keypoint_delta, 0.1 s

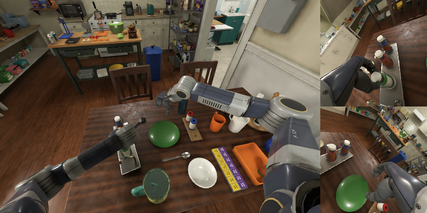R 16 488 459, 0 100 0, -58 0 81, 57, tips 15 11 124, 24 83 126, 6 83 125, -10 40 66, -22 39 60. L -197 597 320, 0 100 0, 80 0 -61, 27, tips 15 -24 125, 24 -66 126, 6 -67 126, -10 -40 66, -22 -39 59. Base. Camera 777, 0 71 70, 100 0 0

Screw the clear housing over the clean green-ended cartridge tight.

R500500500t500500500i500501500m500500500r500500500l500500500 L501501500478499502522499498t502477493i498510497m500511495r500499498l501500498 B500500500
